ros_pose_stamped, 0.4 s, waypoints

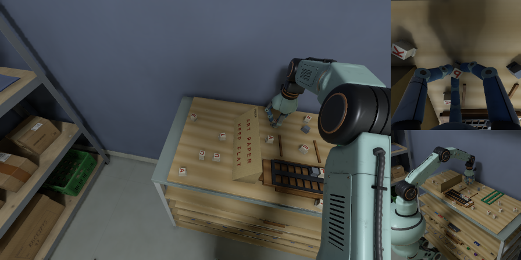R 626 -12 899, 1 0 -100, -52 -85 0, 19, tips 0 -15 145, 17 8 146, -16 7 146. Base. Camera 48 225 1489, 61 12 -78, 20 -98 0
pose: {position: {x: 0.6259, y: -0.0123, z: 0.8995}, orientation: {x: -0.963, y: 0.270, z: -0.004, w: 0.001}}
gripper: {position: 0.0186}
thumb: {thumb_x: 0.0000, thumb_y: -0.0153, thumb_z: 0.1450}
index: {index_x: 0.0174, index_y: 0.0081, index_z: 0.1458}
middle: {middle_x: -0.0158, middle_y: 0.0073, middle_z: 0.1460}
base: {forward: 0.0000, left: 0.0000, turn_left: 0.000}

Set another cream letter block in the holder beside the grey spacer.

pose: {position: {x: 0.6042, y: -0.0207, z: 0.9431}, orientation: {x: -0.963, y: 0.269, z: -0.004, w: 0.002}}
gripper: {position: 0.0037}
thumb: {thumb_x: 0.0000, thumb_y: -0.0102, thumb_z: 0.1424}
index: {index_x: 0.0064, index_y: 0.0041, index_z: 0.1408}
middle: {middle_x: -0.0048, middle_y: 0.0027, middle_z: 0.1408}
base: {forward: 0.0000, left: 0.0001, turn_left: 0.000}
